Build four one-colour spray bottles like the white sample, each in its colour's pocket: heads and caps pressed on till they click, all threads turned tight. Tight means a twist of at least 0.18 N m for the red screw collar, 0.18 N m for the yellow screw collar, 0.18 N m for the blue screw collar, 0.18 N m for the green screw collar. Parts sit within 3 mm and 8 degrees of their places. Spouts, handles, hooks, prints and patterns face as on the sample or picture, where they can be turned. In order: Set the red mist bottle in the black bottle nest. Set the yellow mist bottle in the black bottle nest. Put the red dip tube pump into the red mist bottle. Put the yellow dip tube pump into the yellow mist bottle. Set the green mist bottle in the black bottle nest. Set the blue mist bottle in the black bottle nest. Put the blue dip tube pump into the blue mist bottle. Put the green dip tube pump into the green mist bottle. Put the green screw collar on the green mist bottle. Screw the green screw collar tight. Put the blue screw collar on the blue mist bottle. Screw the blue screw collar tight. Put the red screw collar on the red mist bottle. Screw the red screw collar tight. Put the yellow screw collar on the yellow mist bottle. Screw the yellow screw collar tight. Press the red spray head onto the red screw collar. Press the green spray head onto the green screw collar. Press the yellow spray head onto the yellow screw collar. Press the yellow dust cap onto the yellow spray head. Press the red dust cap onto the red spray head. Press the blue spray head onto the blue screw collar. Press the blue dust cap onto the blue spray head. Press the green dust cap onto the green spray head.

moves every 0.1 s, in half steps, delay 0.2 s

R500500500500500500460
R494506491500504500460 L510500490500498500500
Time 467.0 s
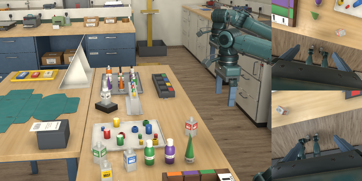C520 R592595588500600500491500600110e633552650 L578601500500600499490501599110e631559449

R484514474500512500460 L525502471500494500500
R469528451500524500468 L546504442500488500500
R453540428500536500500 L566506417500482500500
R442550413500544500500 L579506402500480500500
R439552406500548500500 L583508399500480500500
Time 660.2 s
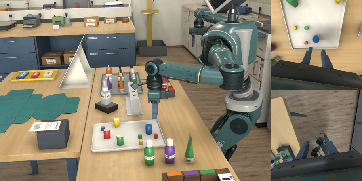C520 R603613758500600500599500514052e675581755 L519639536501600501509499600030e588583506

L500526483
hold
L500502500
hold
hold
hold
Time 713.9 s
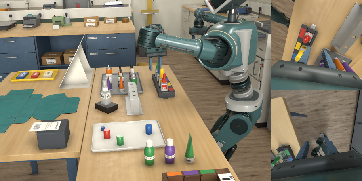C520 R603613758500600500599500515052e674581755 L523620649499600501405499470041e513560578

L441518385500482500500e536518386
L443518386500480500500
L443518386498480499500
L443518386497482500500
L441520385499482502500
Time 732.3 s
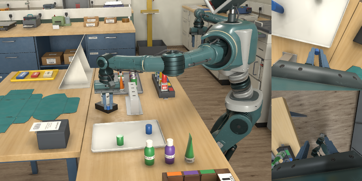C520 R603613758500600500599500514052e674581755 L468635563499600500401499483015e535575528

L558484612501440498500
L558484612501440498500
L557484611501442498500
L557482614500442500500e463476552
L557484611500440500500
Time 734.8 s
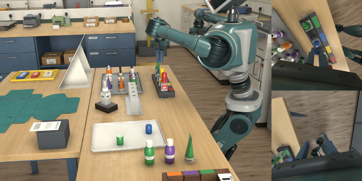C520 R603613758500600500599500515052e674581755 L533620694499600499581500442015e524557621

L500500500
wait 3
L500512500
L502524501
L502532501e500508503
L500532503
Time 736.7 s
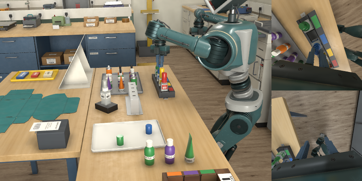C520 R603613757500600500599500515052e674581755 L533628694499600500581501442015e523560621

hold
hold
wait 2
L498510499
L498504499498500499514
L498502499
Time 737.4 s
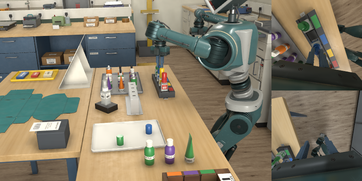C520 R603613757500600500599500514052e674581755 L533629694499600500581501442015e523561621

L500500500500500500500
hold
L500494500
L499476502
L498454496
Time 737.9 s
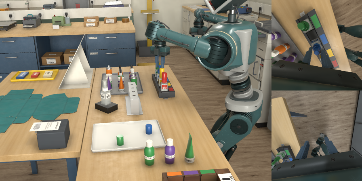C520 R603613758500600500599500515052e674581755 L533629694499600500581500442029e523561621

L495438472
L491438443500500500513
L484466408
L483500385
L481518374
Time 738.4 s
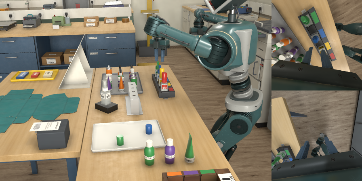C520 R603613758500600500599500515052e674581755 L532616686499600500581501442034e522554615

L481522374
L480522376
L480522376
L479522373
L481520374e518518371
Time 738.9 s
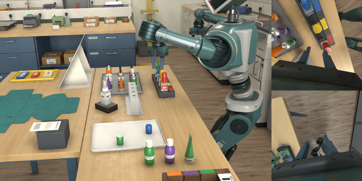C520 R603613758500600500599500515052e674581755 L527621654499600500581501442042e515554584

L481520374e531522370
L480520376e542530371
L480522376
L481522374
L481520374
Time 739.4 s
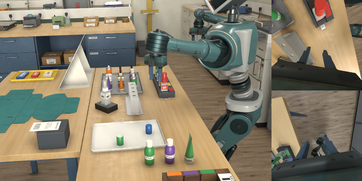C520 R603613758500600500599500514052e674581755 L523626621500600501581500442042e521560550

L478520375499500502500
L478520375
L479520373
L478520372
L478522372e603554455
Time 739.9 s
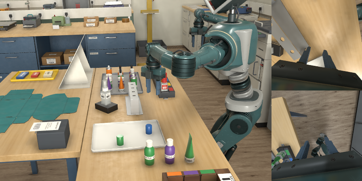C520 R603613758500600500599500514052e674581755 L518631588500600501581501442042e544575520

L478520372e596552467
L479520373e587544478
L479522373e572534487
L481524381e556522493
L485532416e534510497
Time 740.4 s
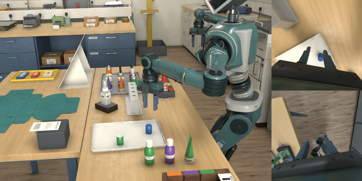C520 R603613758500600500599500515052e674581755 L514637556500600501581501441042e570589509

L492538455e518504498
L495528482
hold
hold
hold
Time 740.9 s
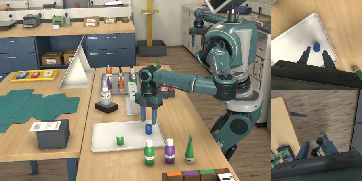C520 R603613758500600500599500515052e674581755 L512644541500600501581500441042e580592508

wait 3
L500512500
L500524500
L500534500
L502538501
L500534500
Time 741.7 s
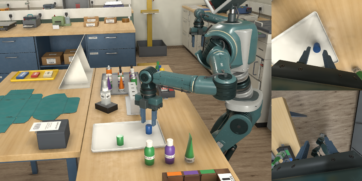C520 R603613758500600500599500514052e674581755 L512648540500600500581500441042e579592508

L500524500e496504502
L500512500e499506502
L500504500
hold
hold
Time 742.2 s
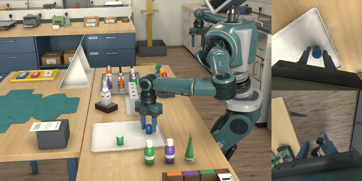C520 R603613758500600500599500515052e674581755 L512654541500600500581500441042e579592508

L500500500500500500460
L500500500500500500460
L500500500500500500461
hold
hold
hold
